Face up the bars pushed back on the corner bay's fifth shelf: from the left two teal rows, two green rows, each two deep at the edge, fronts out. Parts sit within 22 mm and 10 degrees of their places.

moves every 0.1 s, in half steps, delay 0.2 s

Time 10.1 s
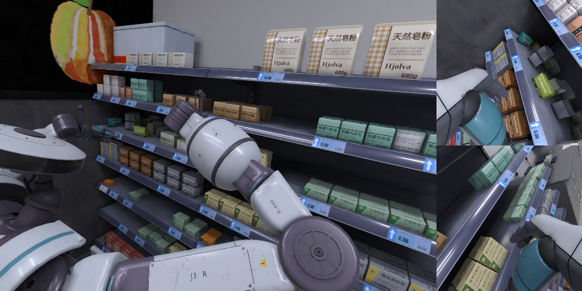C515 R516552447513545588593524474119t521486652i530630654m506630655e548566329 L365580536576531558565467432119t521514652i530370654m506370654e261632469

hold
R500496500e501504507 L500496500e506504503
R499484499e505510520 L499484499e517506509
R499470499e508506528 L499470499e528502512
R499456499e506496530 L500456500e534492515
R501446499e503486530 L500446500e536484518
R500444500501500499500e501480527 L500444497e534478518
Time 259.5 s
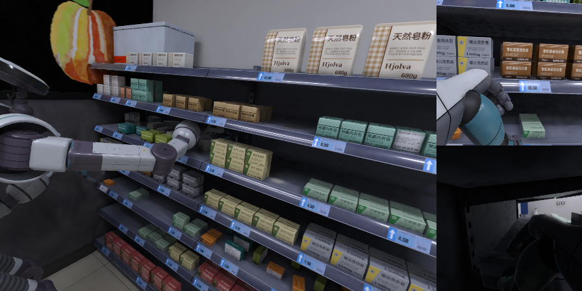C515 R527581592567568529568459440034t520529653i530585654m506582654e446585484 L314665594571570508469541414052t522478653i529407654m506406654e225684472

R499496491499500498500
R498492480498498494500
R494488467497496492500
R490484461498494490500
R484482448501492487500e529508426
R477484438504492488500e531510411
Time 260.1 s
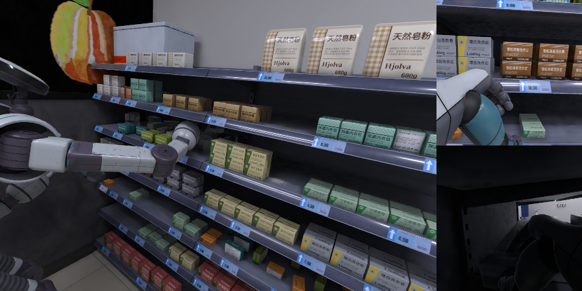C515 R527580589569566529568456441034t520529653i530585654m506582654e448586480 L314665594571570508469541414052t522478653i529407654m506406654e225685472

R478486430509492489500e528512407
R480484429511494488500t504525494e522514412
R483486429513496486500e517514413
R485482433511498485500e513510418
R486480434509498482500e511504422
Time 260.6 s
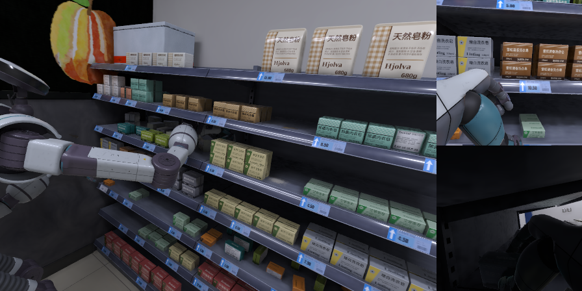C515 R522576574574557537566451444034t520529653i530585654m506582654e454589459 L314665594571570508469541414052t522478653i529407654m506406654e225685472

R482476435505496482500e510498423
R471478440499494481500e507498419
R460478442495492479500e505494423
R444486451491490480500e504492424
R436496457487488482500e501490428
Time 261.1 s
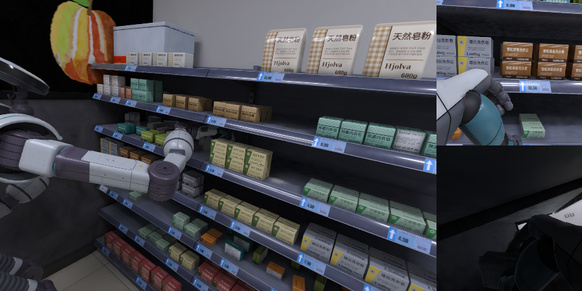C515 R517570557580543543561444443033t521529653i530585654m506582654e457590439 L314665594571570508469541414052t522478653i529407654m506406654e225685472

R431506463485486486500e499490435
R430514466485488489500t505525493
R431520463485488496500
R434524461484488501500
R433520456483486507500
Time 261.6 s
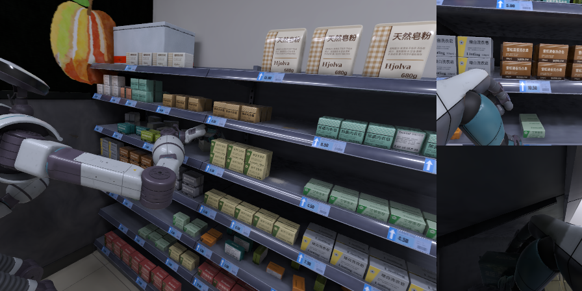C515 R501570546581536547557430456033t521529653i530585654m506582654e457588421 L314665594571570508469541414052t522478653i529407654m506406654e225685472

R425518459484484511500e493478437
R412514464481480518500e493470441
R400510472477476523500e494466453
R391502480473472528500
R387492491472468529500
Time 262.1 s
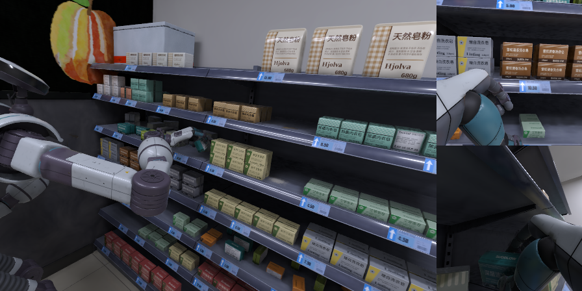C515 R482576537571548551566429474033t522530653i530586654m506582654e456584406 L314665594571570508469541414052t522478653i529407654m506406654e225684472

R385488499473466531500
R386484508473466531500
R391484515476466529500e508476526
R397486523478466525500e511482536
R404488530485468520500e509486548
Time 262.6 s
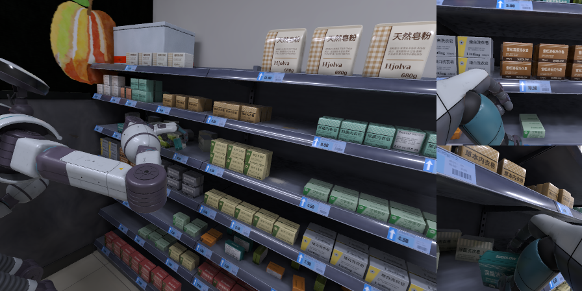C515 R453576534542574552584446509033t522530653i530586654m506582654e456578403 L314665594571570508469541414052t522478653i529407654m506406654e225685472

R407490538488470518500e511494558
R411494547493470515500e511500561
R411498554497470514500e508506568
R407498562502470510500e506510576
R401498568506468508500i499486496m500493498e504514580
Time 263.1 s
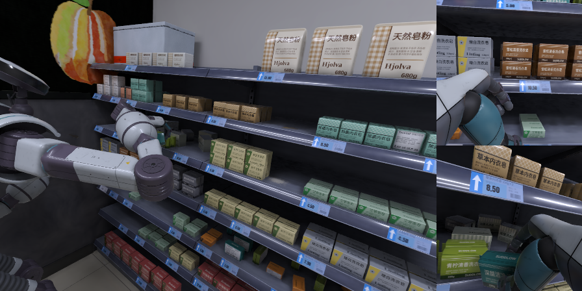C515 R427574542515586550585463538033t522530653i530586654m506582654e458575415 L314665594571570508469541414052t522478653i529407654m506406654e225685472

R399500572512468506500e500520580
R399498575516470506500e497522583
R398500573518470505500
R398498573519470504500
R400502574521472502500e485542583
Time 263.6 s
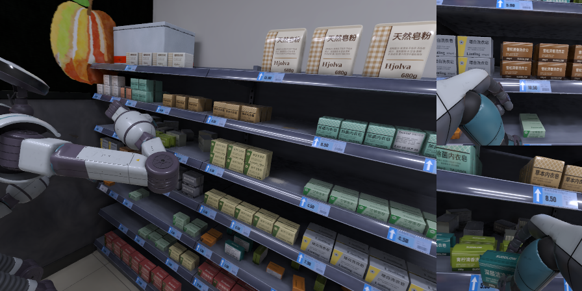C515 R401575560496583556574465557033t522530653i529586654m506582654e459579435 L314665594571570508469541414052t522478653i529407654m506406654e225685472

R404502576524472500500e481542579
R414506576524474500500e479546571
R428510575522478500500e477550565
R444516573518480502500e478548552
R461520571516484501500e480544541
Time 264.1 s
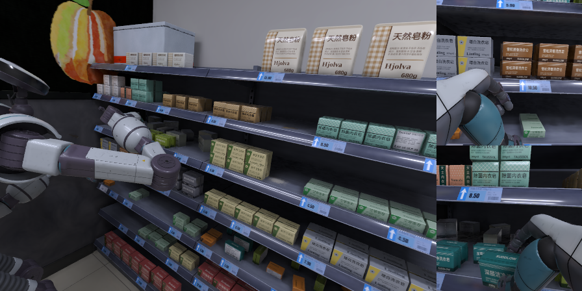C515 R376575579481572566559455567033t522530653i529586654m506581654e455589457 L314665594571570508469541414052t522478653i529407654m506406654e225685472

R482522566514488500500e482540527
R498520560512490496500
R513522550509494496500t502525493m500494498
R520524540507496495500
R521522527
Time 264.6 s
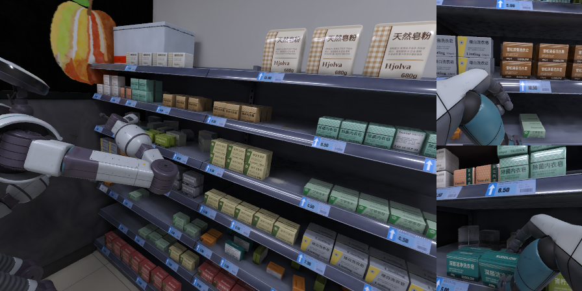C515 R367579596472564571550446568033t522530653i529586654m506581654e450598467 L314665594571570508469541414052t522478653i529407654m506406654e225685472

R515520519
R510512510502500499500
hold
hold
hold
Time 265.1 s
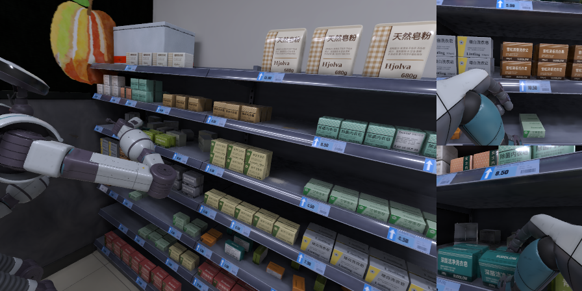C515 R371584603472563573547443568033t522530653i529586654m506582654e449603466 L314665594571570508469541414052t522478653i529407654m506406654e225685472

Rt501518496i500489498m500495499
R501498502t500506499i500496500m500498500
Rt500499500i500500499m500500499
R500494500i500500499m500500499e503492501
R499488498i500501500m500501500e504486502
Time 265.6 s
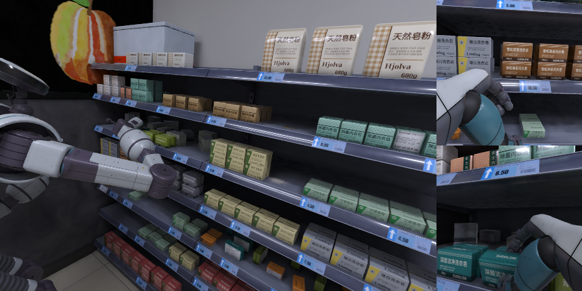C515 R371584603472563573547443567034t522529653i529587655m505582655e449603466 L314665594571570508469541414052t522478653i529407654m506406654e225685472

R499482498t500500499m500501500
R499478498t500498499i500503500m500504500
R499478498t500494500i500507500m500509500
R497482492504500499500i500508500m500509500
R494486487508500497500t500497500i500504500m500507500
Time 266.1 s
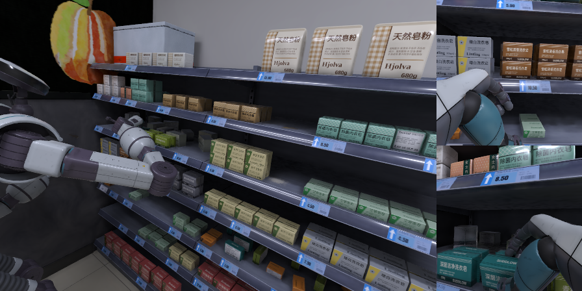C515 R371581603472563573547443567039t522527653i529589654m505584654e450600467 L314665594571570508469541414052t522478653i529407654m506406654e225685472

R488486479512498496500i500499500
R482484471515498497500m500501500e500516483
R474488462517498496500e499522481
R465492453518496495500e497530478
R459518448517494496500e492548471
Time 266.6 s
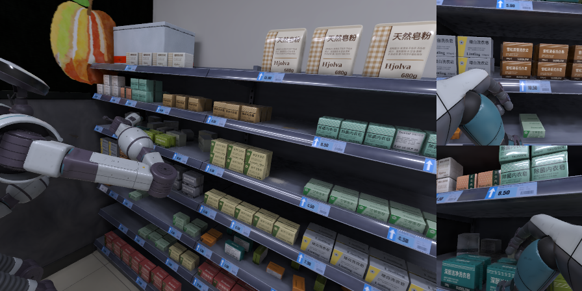C515 R368576599473558577545437563051t522522653i529594654m505594654e450602465 L314665594571570508469541414052t522478653i529407654m506406654e225685472

R458546446513494498500e487564463
R460582452508496502500e480580458
R464606459503496505500e473588451
R468622464e467592445
R470620467501500504500e463586443
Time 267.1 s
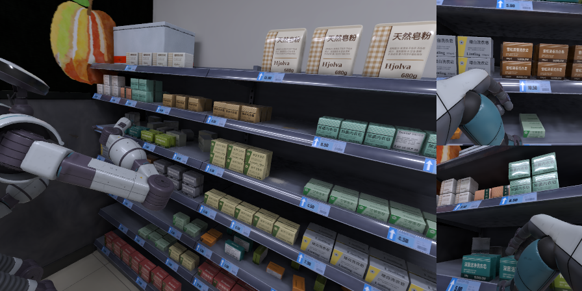C515 R359583587472549583541428556051t522522653i529594654m505594654e447614457 L314665594571570508469541414052t522478653i529407654m506406654e225685472

R473614468498502504500e462578446
R476606468496502505500e465568449
R478594472495504503500e469558456
R482580474497504502500e471546462
R485566479497504502500e474536467
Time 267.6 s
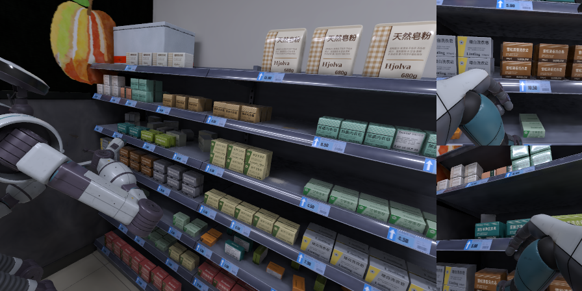C515 R351612578470548582544430557051t522522653i529594654m505594654e439635443 L314665594571570508469541414052t522478653i529407654m506406654e225685472

R487558482e478530472
R491540487498502501500
R493532490497502499500
R495516493
hold
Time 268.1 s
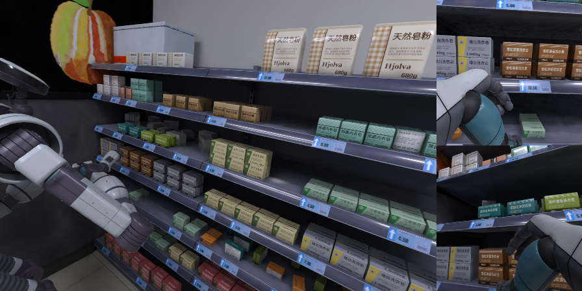C515 R347629572471549582547432557051t522522653i529594654m505594654e432645435 L314665594571570508469541414052t522478653i529407654m506406654e225685472

hold
hold
hold
hold
hold
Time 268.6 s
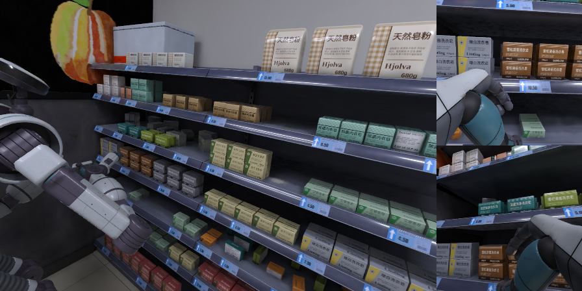C515 R347631571472550582547433557051t522522653i529594654m505594654e431646434 L314665594571570508469541414052t522478653i529407654m506406654e225685472

hold
hold
hold
hold
hold
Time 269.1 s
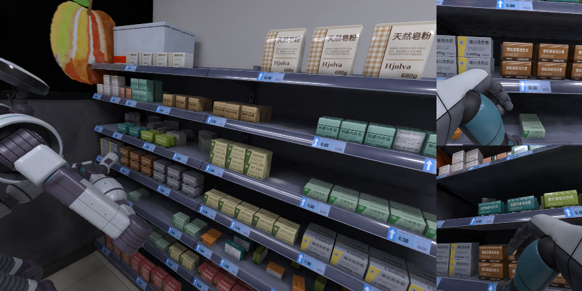C515 R347631571472550582547433557051t522522653i529594654m505594654e432646434 L314665594571570508469541414052t522478653i529407654m506406654e225685472

done
